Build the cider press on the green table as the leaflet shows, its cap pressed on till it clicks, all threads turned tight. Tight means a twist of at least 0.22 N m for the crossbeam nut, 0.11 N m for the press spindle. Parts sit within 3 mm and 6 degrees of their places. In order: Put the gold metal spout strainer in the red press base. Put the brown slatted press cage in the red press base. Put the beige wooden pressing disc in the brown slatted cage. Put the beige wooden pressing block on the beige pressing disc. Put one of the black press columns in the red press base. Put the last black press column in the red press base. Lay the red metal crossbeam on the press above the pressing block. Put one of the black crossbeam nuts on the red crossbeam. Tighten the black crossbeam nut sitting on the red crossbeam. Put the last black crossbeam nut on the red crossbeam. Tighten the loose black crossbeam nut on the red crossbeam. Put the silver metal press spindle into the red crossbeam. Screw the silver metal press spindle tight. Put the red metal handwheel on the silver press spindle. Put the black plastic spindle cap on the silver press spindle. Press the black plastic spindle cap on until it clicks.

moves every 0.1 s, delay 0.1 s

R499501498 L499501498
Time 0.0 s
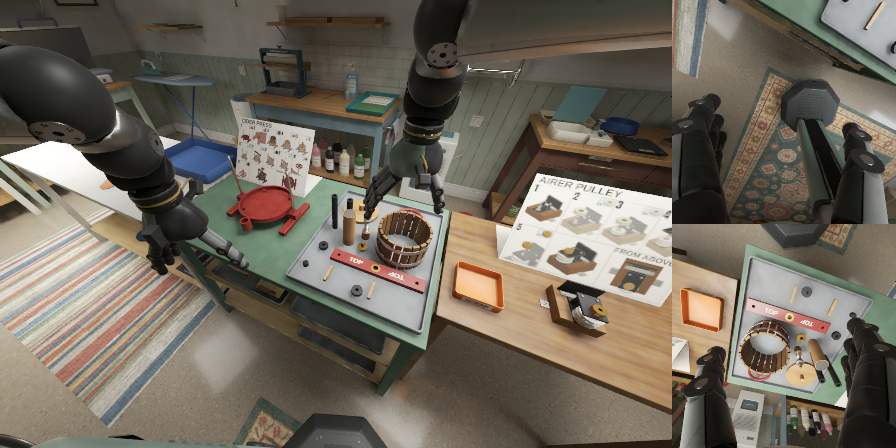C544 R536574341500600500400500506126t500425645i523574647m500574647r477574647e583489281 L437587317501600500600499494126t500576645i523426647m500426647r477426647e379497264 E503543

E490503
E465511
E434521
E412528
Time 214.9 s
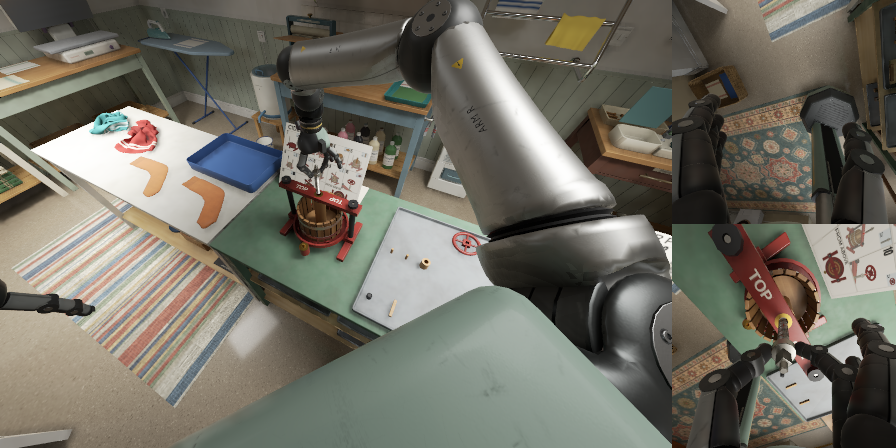C553 R486616392502600500581499559021t500479645i523578645m500518646r477578645e534521334 L378593270484598487577521560126t500576645i523426647m500426647r477426647e377494206 E476552

R501501495
hold
R502501495
hold
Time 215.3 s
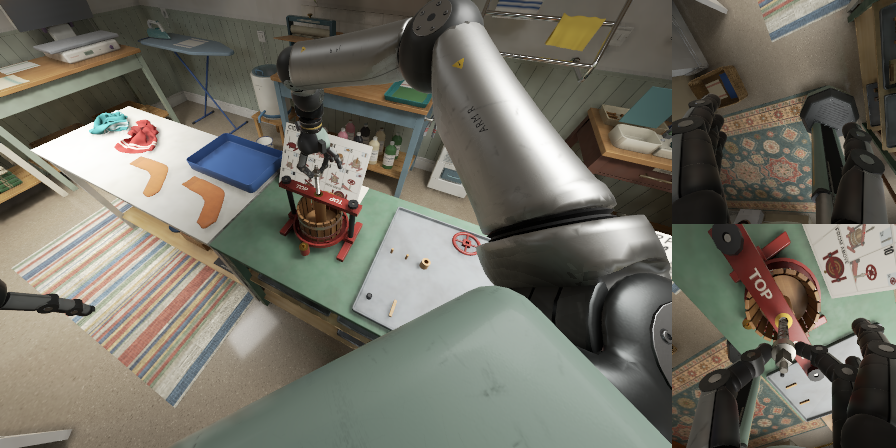C553 R486616392502600500581499559021t500479645i523578645m500518646r477578645e534520334 L378593270484598487577521560126t500576645i523426647m500426647r477426647e377494206 E476552

R501502496
R501503496
R501504496
R501504496
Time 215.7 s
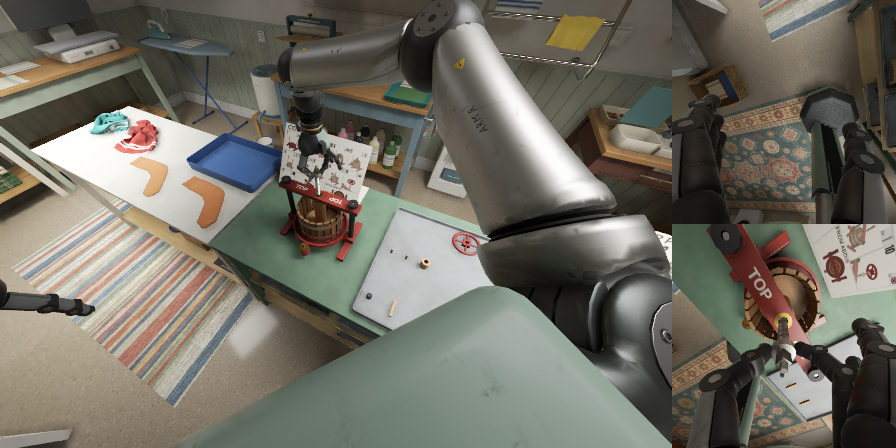C553 R486617392502600500581499559021t500479645i523578645m500518646r477578645e535521334 L378593270484598487577521560126t500576645i523426647m500426647r477426647e377494206 E476552

R501503496
hold
hold
R501501496t500520492m500471486
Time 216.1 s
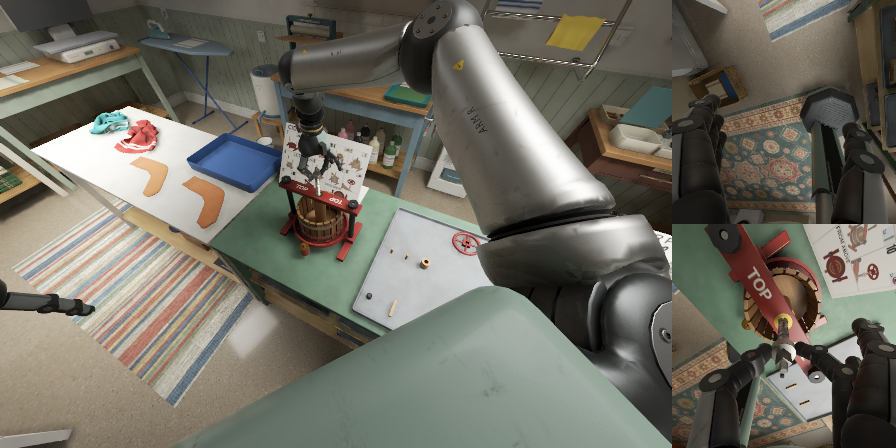C553 R486617392502600500581499559021t500479645i523578645m500518646r477578645e535521335 L378593270484598487577521560126t500576645i523426647m500426647r477426647e377494206 E476552

R501502496500502500500t500525488m500463479
R501502496500512500500t500526488m500462478
R501502496500524499500
R501501495499539500500
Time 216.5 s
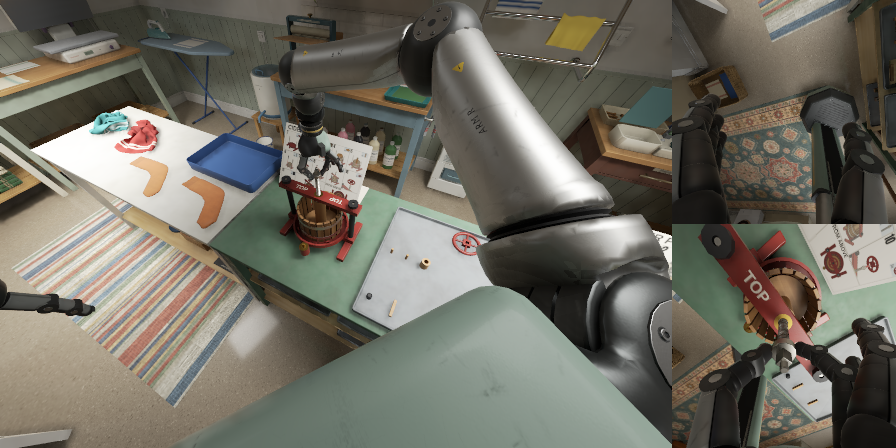C553 R486618392502600500587499548020t500480644i523578645m500518646r477578645e535522335 L378593270484598487577521560126t500576645i523426647m500426647r477426647e377494206 E476552

R501501494500550500500
R502501494500554500500
R502501494499556500500e488517502
R502501494499555500500e487514501
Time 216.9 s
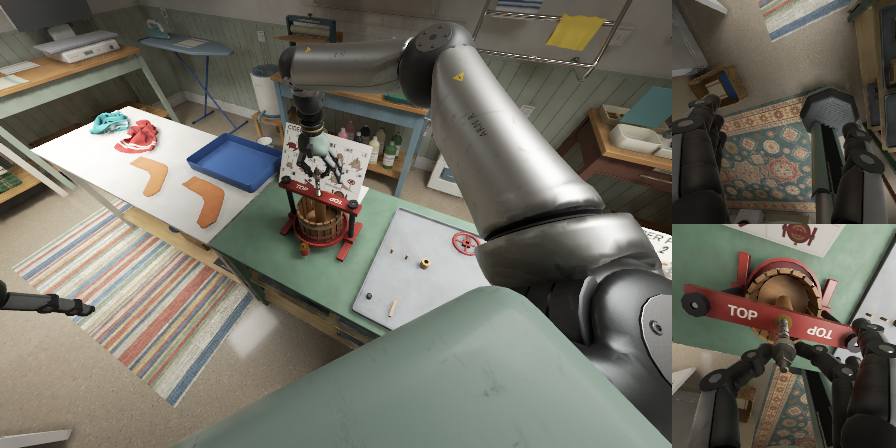C553 R486618392501600499597499476020t500480644i523578645m500518646r477578645e536527336 L378593269484598487577521560126t500576645i523426647m500426647r477426647e377494206 E476552

R501501494500555499500e488512500
R501501494500555500500e489509500
R502501494500555500500e490508500
R501501494500555500500e491511501
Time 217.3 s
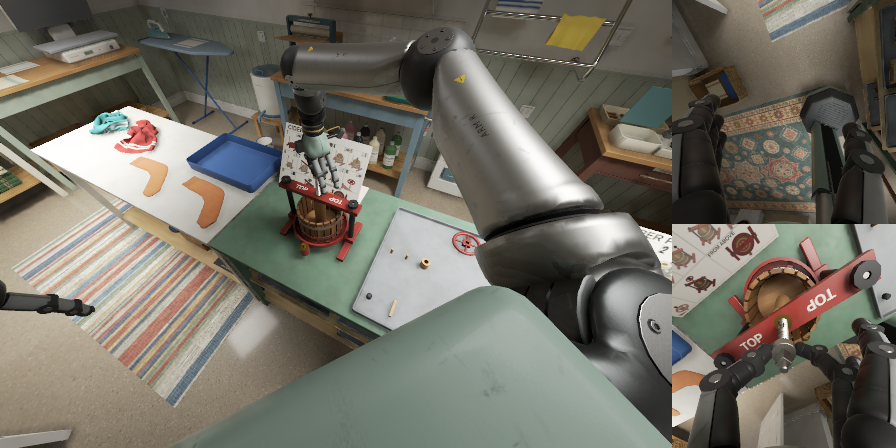C553 R486618392500600498537499407020t500480644i523578645m500518646r477578645e537528337 L378593269484598487577521560126t500576645i523426647m500426647r477426647e377494206 E476552

R501501494500555500500e491510501
R501501494499556500500e491509500
R501501495499555500500e490509500
R501501495500555500500e491507500
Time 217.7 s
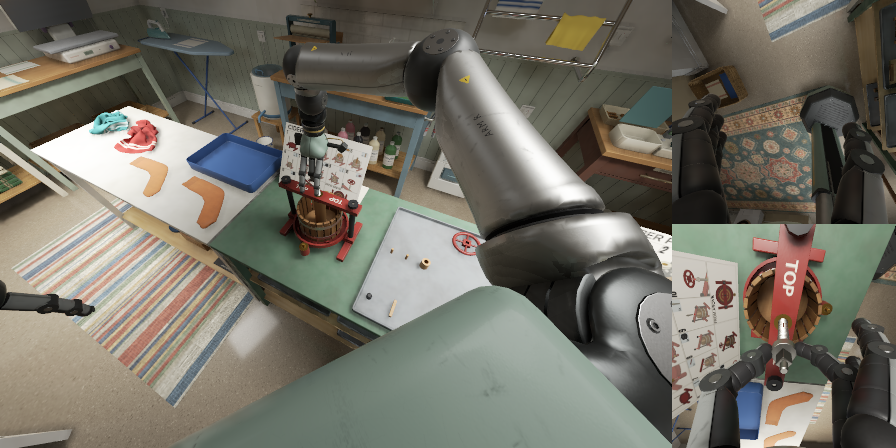C553 R486618391499600499455498411020t500480644i523578645m500518646r477578645e539529337 L378593269484598487577521560126t500576645i523426647m500426647r477426647e377494206 E476552

R501501495500555500500e491507500
R501501495500555500500e490510501
R500501495500555500500e489507500
R500501495500555500500e487504499
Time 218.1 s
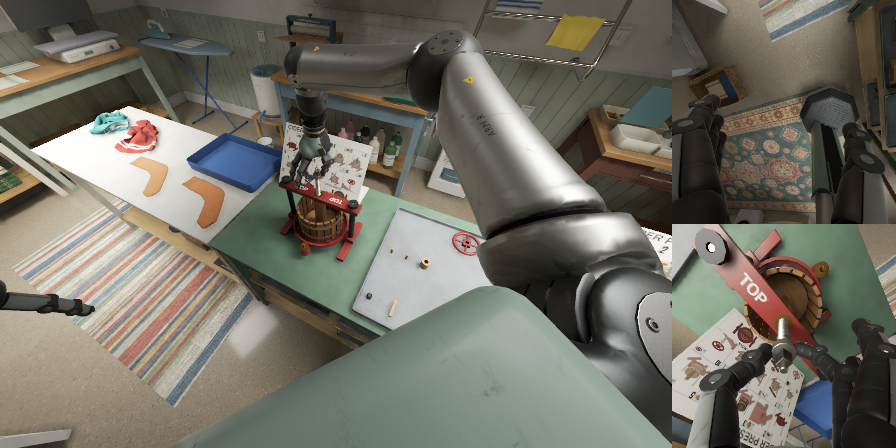C553 R486619391498600501407499464020t500480644i523578645m500518646r477578645e540529338 L378593269484598487577521560126t500576645i523426647m500426647r477426647e377494206 E476552

R500501495500555500500e487505499
R501501495500556500500e487508500
R501501496500555500500e486509500
R501501496499556500500e485508499
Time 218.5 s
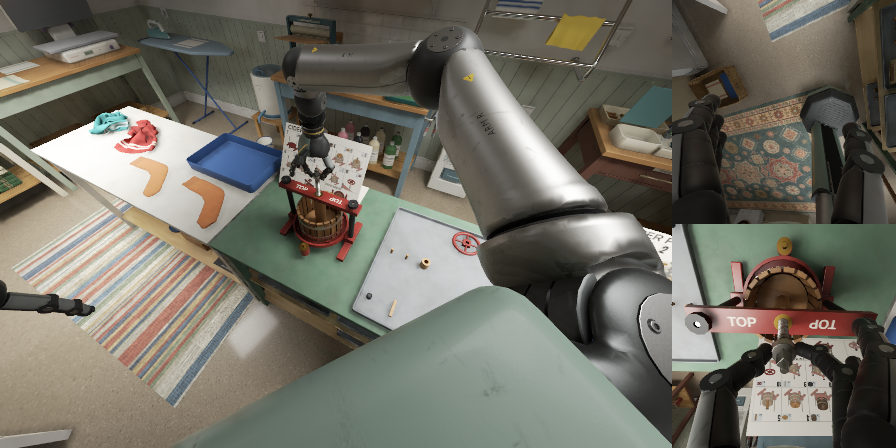C553 R486619391499600502411499545020t500480644i523578645m500518646r477578645e540528337 L378593269484598487577521560126t500576645i523426647m500426647r477426647e377494206 E476552

R501501495500555500500e485510500
R501501495500555500500e486510500
R501501495500553500500t500519492m500470485e486512500
R501501495500543500500t500507498m500489496e486513500
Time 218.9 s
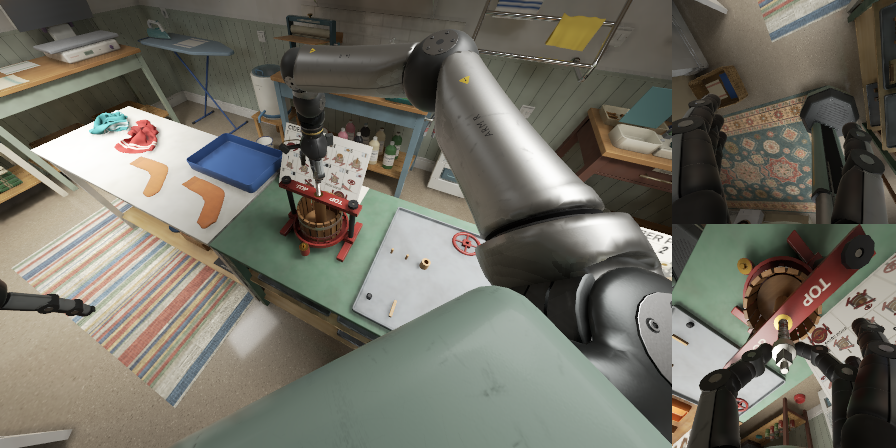C553 R486619391501600502474499597020t500480644i523578645m500518646r477578645e538529337 L378593269484598487577521560126t500576645i523426647m500426647r477426647e377494206 E476552

R501501495500529500500t500499500m500500501
R502501495500505500500m500501500
R502501496499480500500t500499500
R501502496499461500500t500499500m500499499
